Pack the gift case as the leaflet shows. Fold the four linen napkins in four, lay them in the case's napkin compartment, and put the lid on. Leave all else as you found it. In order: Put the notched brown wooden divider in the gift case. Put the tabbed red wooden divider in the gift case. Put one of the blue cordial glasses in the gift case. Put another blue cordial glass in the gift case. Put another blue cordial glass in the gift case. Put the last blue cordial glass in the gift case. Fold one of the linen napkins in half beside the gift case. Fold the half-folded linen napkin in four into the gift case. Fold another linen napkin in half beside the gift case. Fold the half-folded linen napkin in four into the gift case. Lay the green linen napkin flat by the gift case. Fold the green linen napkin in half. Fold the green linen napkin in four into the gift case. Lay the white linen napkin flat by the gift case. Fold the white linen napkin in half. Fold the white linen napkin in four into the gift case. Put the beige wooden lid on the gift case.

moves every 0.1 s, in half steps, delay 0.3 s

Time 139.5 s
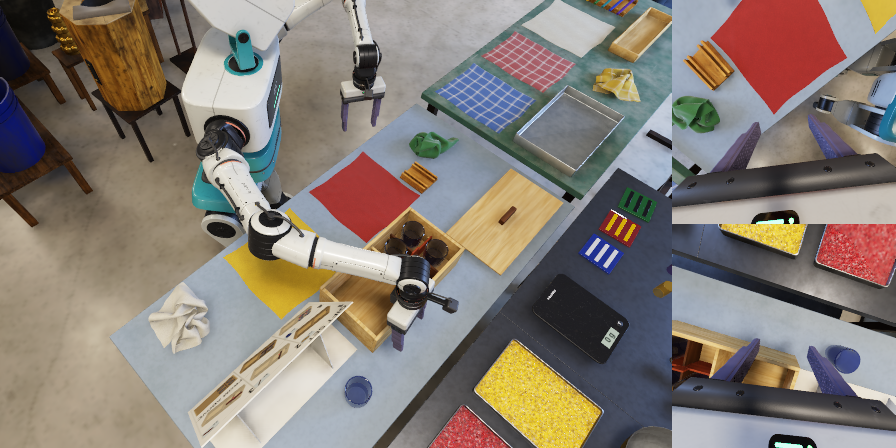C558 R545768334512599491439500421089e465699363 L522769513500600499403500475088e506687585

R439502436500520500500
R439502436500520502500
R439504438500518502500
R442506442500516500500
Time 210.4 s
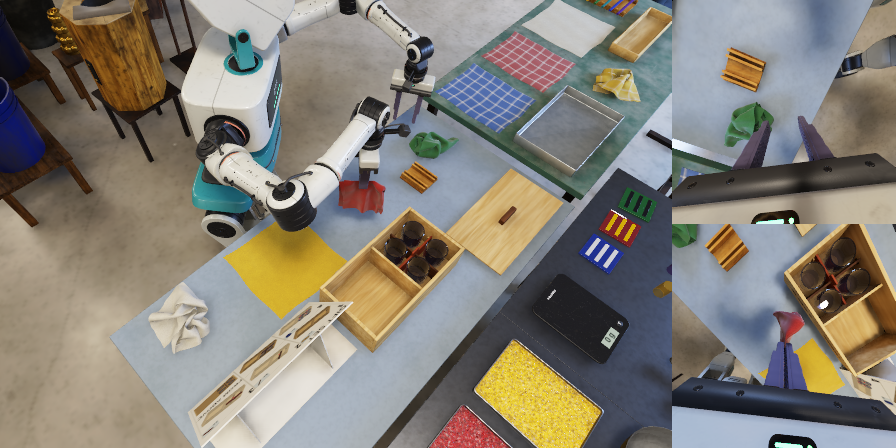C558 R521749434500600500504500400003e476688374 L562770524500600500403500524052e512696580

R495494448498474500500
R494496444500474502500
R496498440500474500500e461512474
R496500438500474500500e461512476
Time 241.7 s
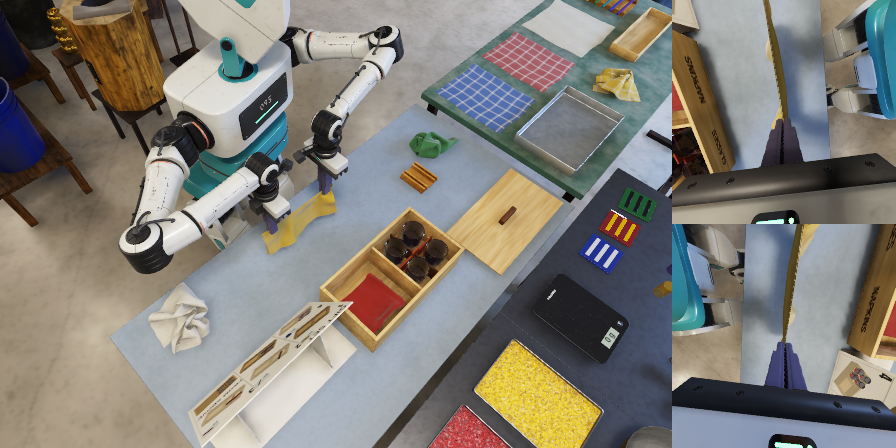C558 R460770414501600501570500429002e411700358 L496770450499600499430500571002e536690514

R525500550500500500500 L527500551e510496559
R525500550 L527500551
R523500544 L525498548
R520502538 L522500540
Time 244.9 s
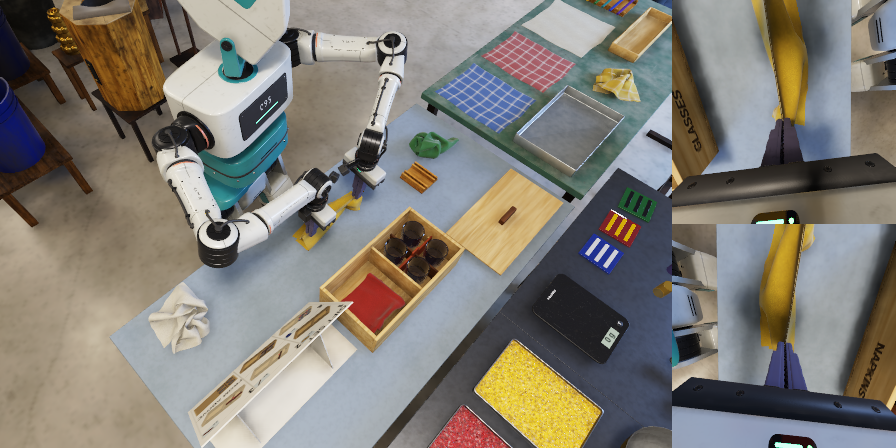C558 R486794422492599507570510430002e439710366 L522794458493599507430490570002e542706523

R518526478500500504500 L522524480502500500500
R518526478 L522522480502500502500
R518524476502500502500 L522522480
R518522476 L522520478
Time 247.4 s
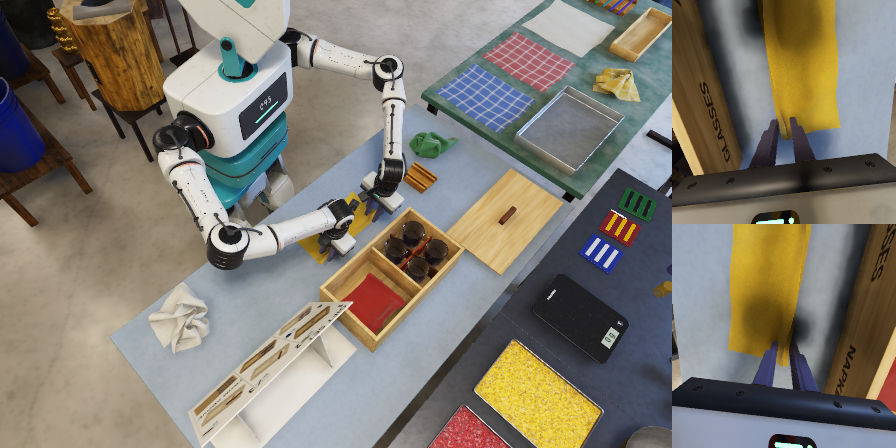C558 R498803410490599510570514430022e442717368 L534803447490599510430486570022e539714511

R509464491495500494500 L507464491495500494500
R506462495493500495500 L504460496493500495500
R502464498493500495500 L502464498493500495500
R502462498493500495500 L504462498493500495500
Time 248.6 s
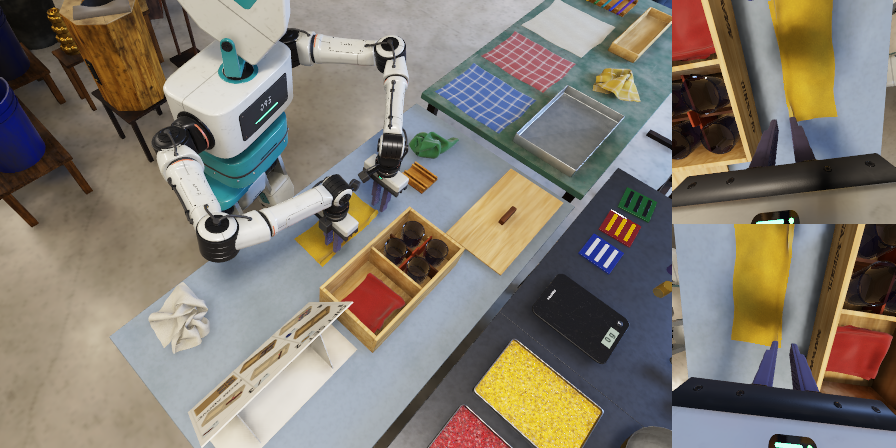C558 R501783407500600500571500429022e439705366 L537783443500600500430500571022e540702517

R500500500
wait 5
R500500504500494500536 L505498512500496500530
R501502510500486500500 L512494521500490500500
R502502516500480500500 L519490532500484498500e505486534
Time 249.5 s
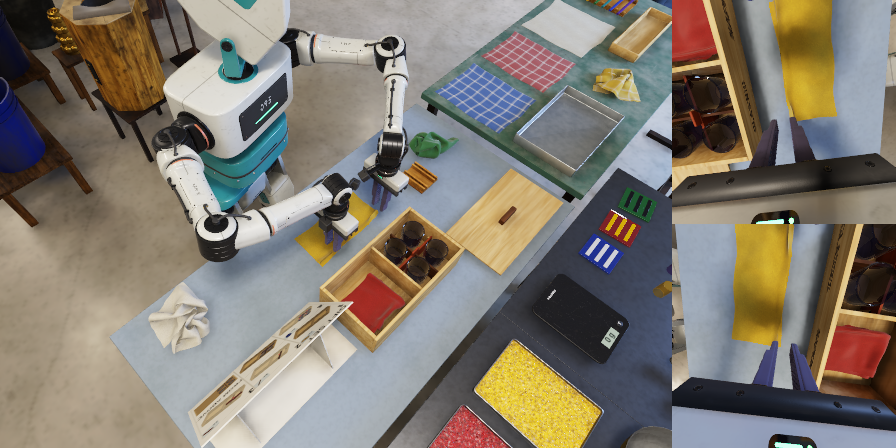C558 R501783407500600500571500429022e439705367 L537783443500600500430500571022e540702517

R502502518500474500500 L524488540500482500500e506486540
R502502520500470498500 L529486545500478500500e505486548
R504502522500468498500 L531486551500476500500
R504500522498466500500 L529484551500476500500
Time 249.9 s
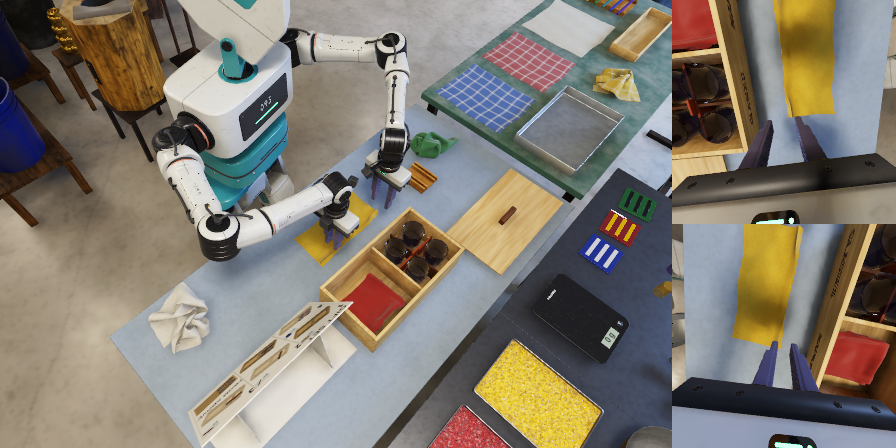C558 R502783410500600500578500438022e441705367 L540781448501600500424501565052e541700524

R504500522498466500500 L530484553500476500500
R504502522500468500500 L532484553500476500500
R502502522500466500500 L531484551500476502500
R502502522500466500500 L531484551500476502500
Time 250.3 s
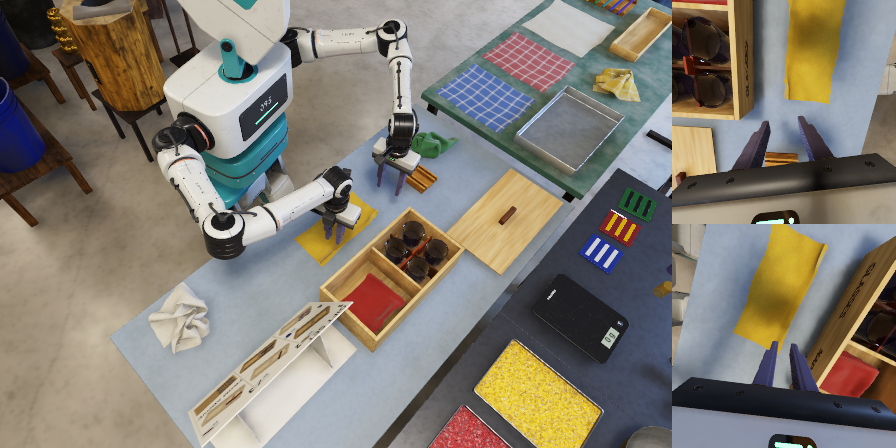C558 R502783414500600499591499459038e444706369 L547778459501600499414501550052e542698535

R504502524500466500500 L532486553502476500500e495490545
R504504524500466500500 L532488553502476500500
R504506524500468500500 L532490553500476500500
R504508524500468500500 L534492555500476500500
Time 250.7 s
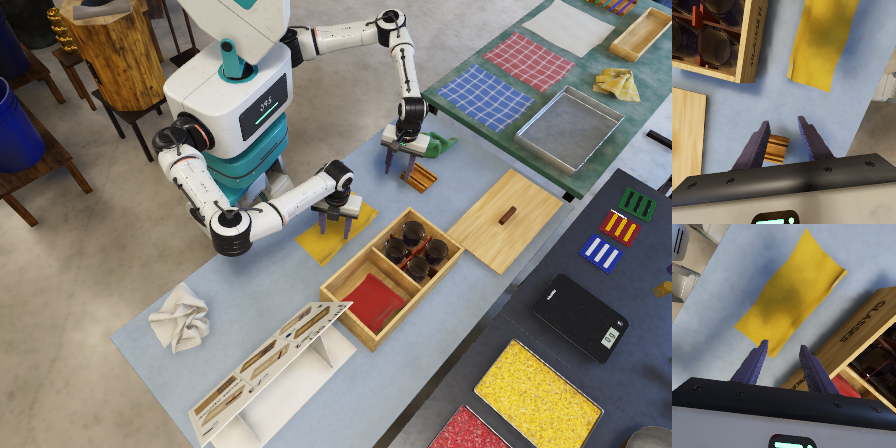C558 R503784419500600499599499484058e447706371 L554775471500600499406500533052e541697546

R504508524500466500500 L534494555500476500500
R502510524500466500500 L534496555500476500500
R505510526500466500500 L534498557502476500500e488500539
R505508526500466502500 L534498557502476500500e488498535
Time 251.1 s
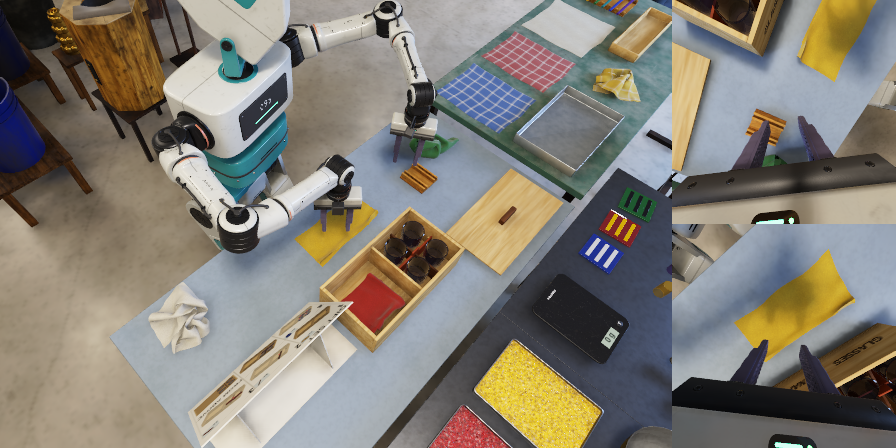C558 R504785424501600499600499509058e450707374 L561772483500600499401500516052e539698556

R504508524500468502500 L534496555500476500500
R502510524500468500500e516498514 L534496557500476500500
R504510524500466500500 L534498557502474500500
R504508524500466500500 L534498557502474500500
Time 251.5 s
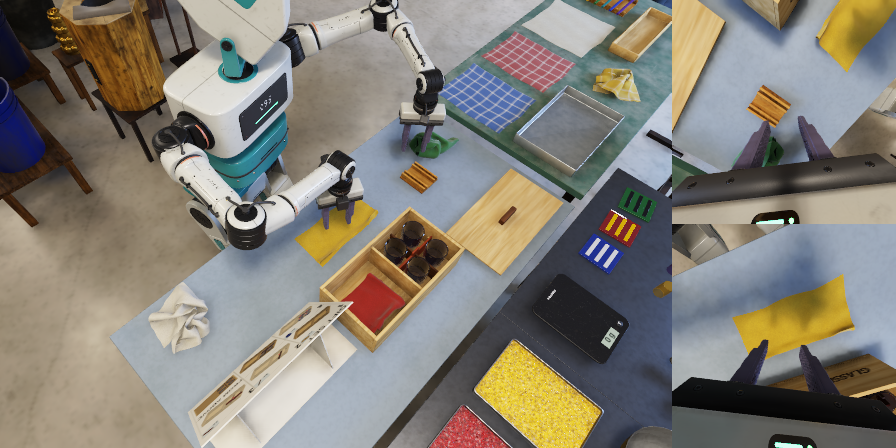C558 R505787430500600499594500535058e454709377 L568772495500600499400500497052e537699565

R504510524502468500500 L534498555500476500500
R504522522500472500500 L534496555500476500500
R502534518500476500500 L534496555500476500500e488498521
R501550510500486500500 L529498551500478500500
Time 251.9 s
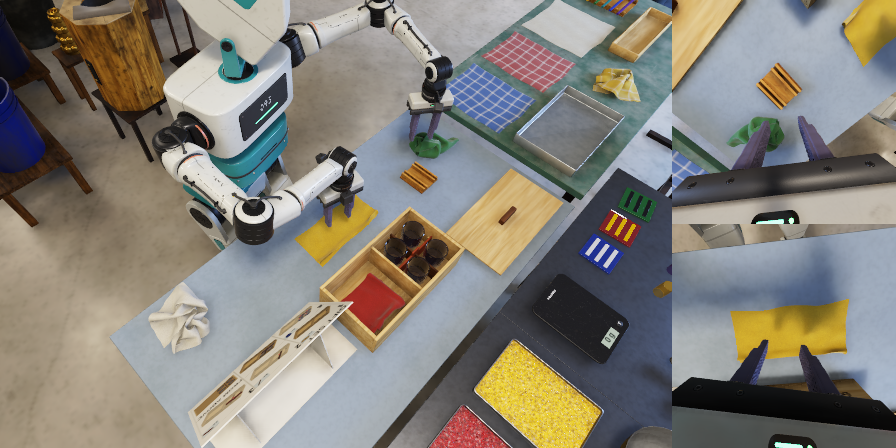C558 R506789435500600499582500557058e457709380 L575771508500600500402500478052e534701571

R500558502 L525498544502482498500
R500550500 L519500532502486500500
R500536500 L514498523500490500500
R502518500 L507500511
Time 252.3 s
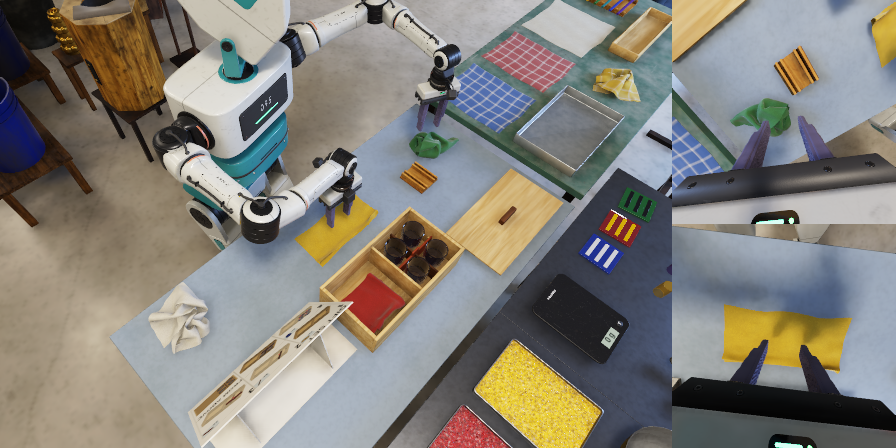C558 R506798438500600499573501569058e460715382 L582771519500600499408500462052e532701576

L502500504
R500500498
hold
hold
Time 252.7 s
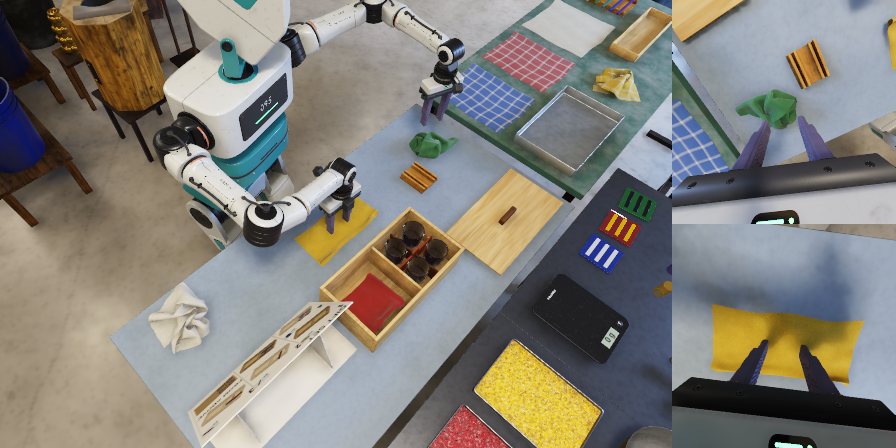C558 R506805438500600500573500568058e460717383 L585770523500600499410500456052e531701577

R500502500
R500504500
R500504500
R500504500
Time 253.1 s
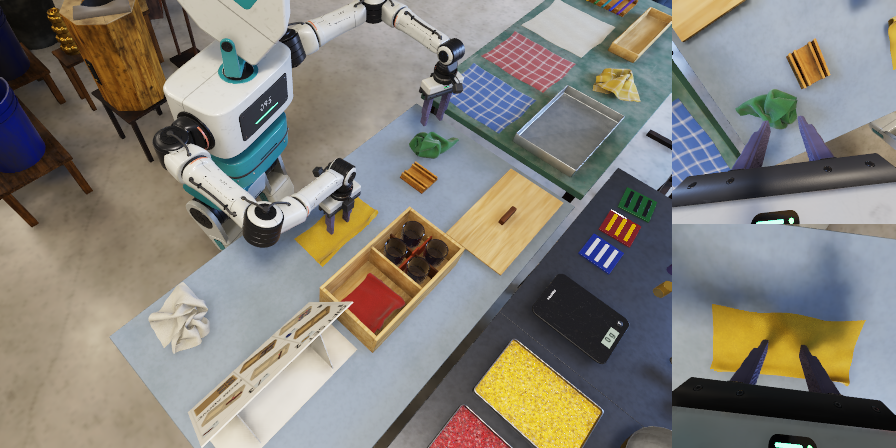C558 R506805438500600500573500568058e460717383 L585770523500600499410500456052e531701577

R500504500
hold
R500504500
R500506500
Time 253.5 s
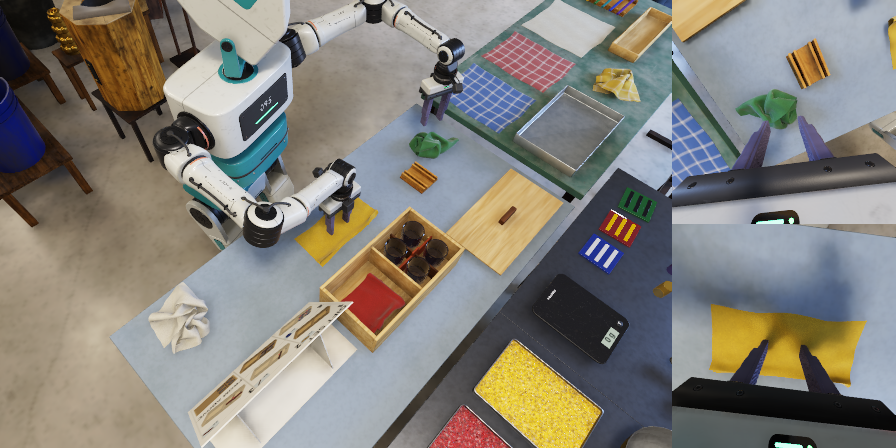C558 R506806438500600500573500568058e460718383 L585770523500600499410500456052e531701577

R500506500
R500508500
hold
R500506500500500500500
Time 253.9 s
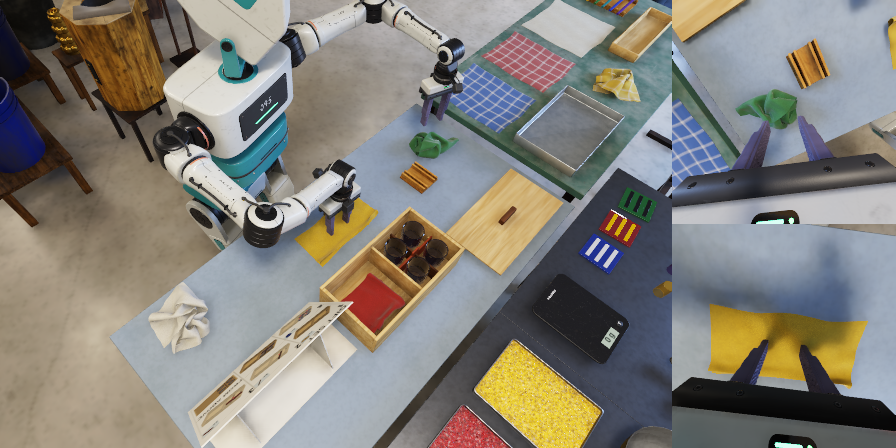C558 R506806438500600500573500568058e460718383 L585770523500600499410500456052e531701577

hold
hold
R500506500500500500491
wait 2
R500504500
R500504500500500500494
hold
R498506500
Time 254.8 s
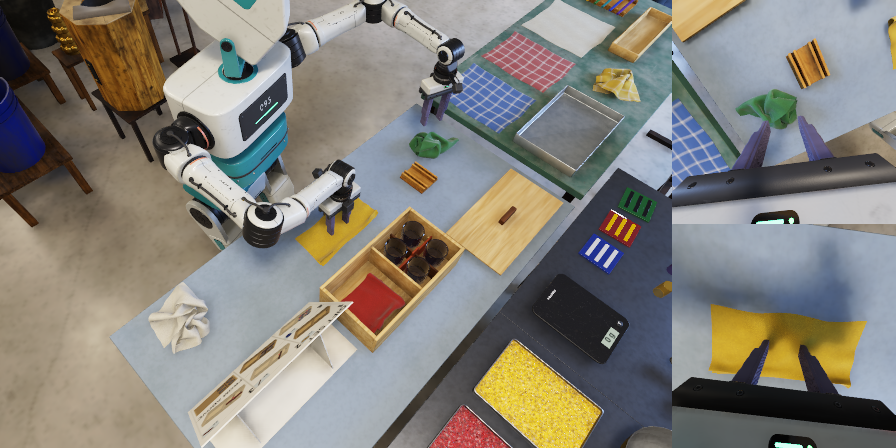C558 R506806438500600500573500568049e460718383 L585770523500600499410500456052e531701577

hold
hold
hold
R500506500500500500491
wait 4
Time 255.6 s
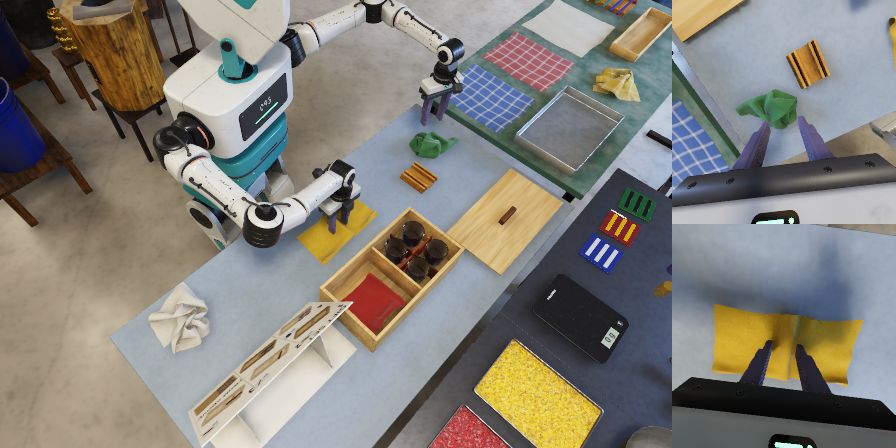C558 R506806438501600499573500568043e460718383 L585770523500600499410500456052e531701577

R498506500500500502494
hold
R498506500500500500500
hold
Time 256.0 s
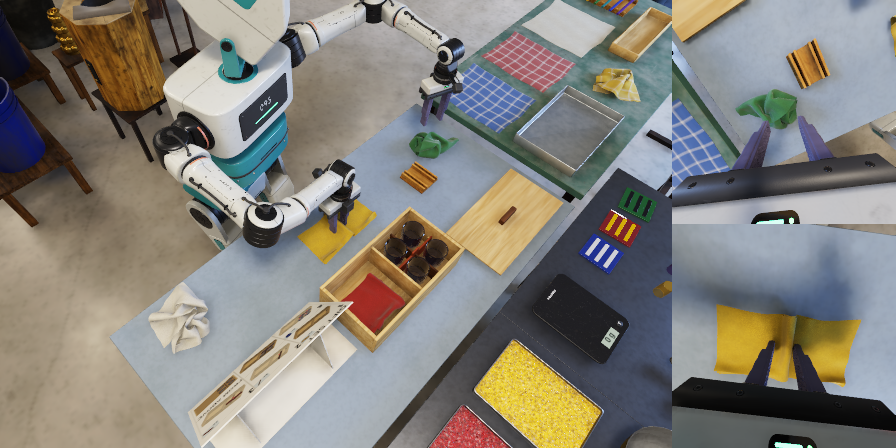C558 R506806438500600499573500568029e460718383 L585770523500600499410500456052e531701577

hold
hold
hold
R498506500500500500491
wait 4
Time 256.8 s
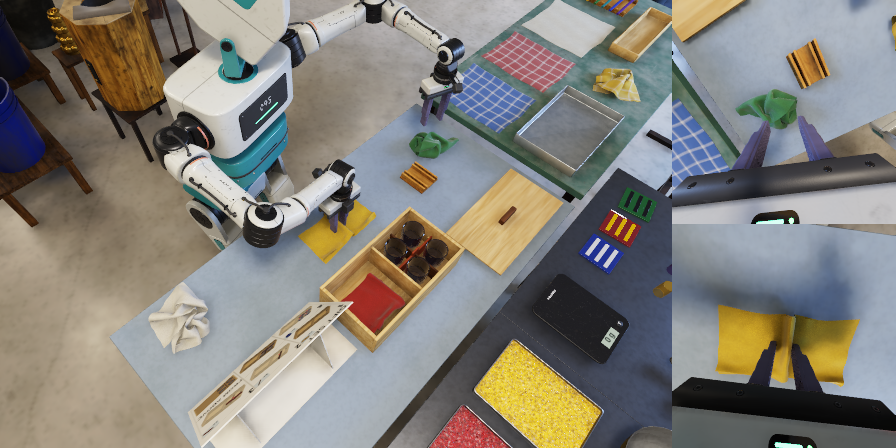C558 R506806438501600499573500569029e460718383 L585770523500600499410500456052e531701577

R500506500500500502494
hold
hold
hold
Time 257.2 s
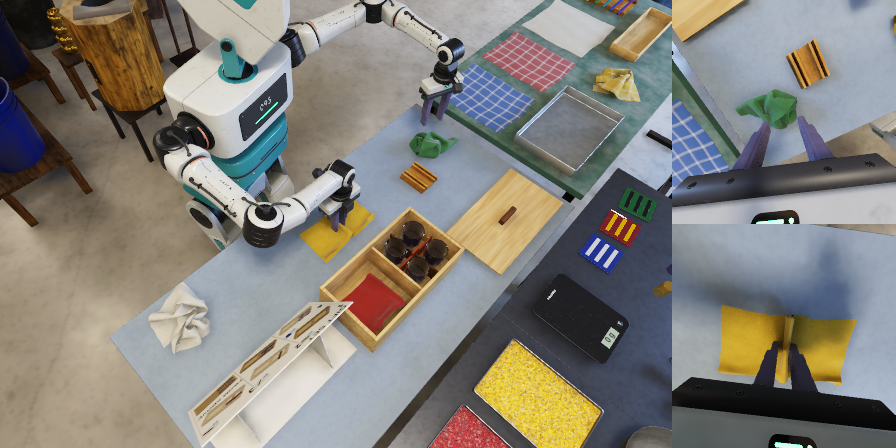C558 R506806438500600499573500569015e460718383 L585770523500600499410500456052e531701577

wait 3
R498506500500500500494
hold
R498506500500500500494
R498506500500500500492
hold
hold
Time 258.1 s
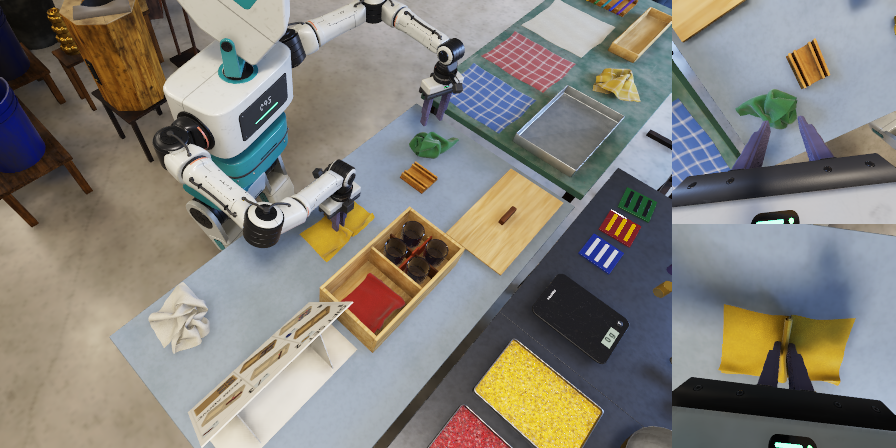C558 R506806438500600499573500569010e460718383 L585770523500600499410500456052e531701577

hold
R498508498
hold
R498506498500500502497
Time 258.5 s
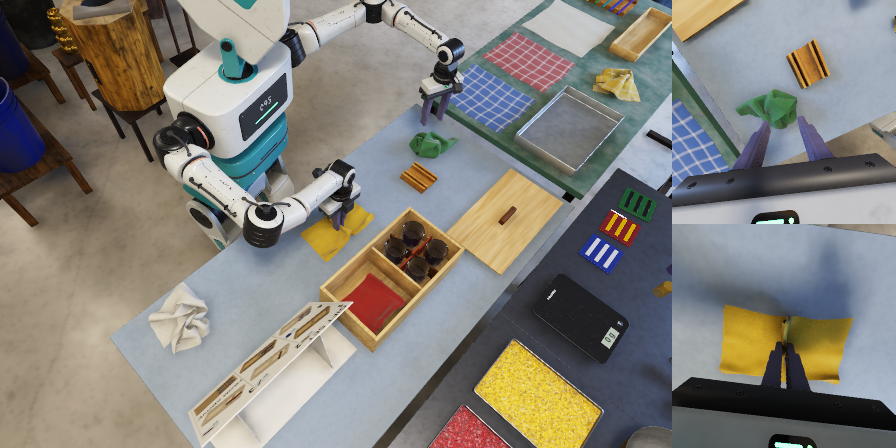C558 R506806438501600500573500569008e460718383 L585770523500600499410500456052e531701577

R498506498500500502497
R498508500500500500497
hold
R498506498
hold
